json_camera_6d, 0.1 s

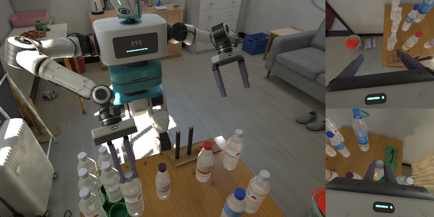R -103 205 604, 32 95 -8, -91 28 -32, 29. L 321 -83 880, 30 95 11, -87 32 -37, 128. Base. Camera 1496, -2 -78 -62
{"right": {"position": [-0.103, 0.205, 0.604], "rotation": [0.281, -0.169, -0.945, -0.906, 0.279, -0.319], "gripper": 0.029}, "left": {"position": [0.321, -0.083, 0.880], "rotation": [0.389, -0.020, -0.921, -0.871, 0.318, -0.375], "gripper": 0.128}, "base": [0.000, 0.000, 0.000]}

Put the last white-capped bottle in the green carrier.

{"right": {"position": [-0.149, 0.208, 0.607], "rotation": [0.239, -0.156, -0.958, -0.931, 0.242, -0.272], "gripper": 0.019}, "left": {"position": [0.321, -0.084, 0.880], "rotation": [0.389, -0.021, -0.921, -0.870, 0.320, -0.375], "gripper": 0.128}, "base": [0.000, 0.000, 0.000]}
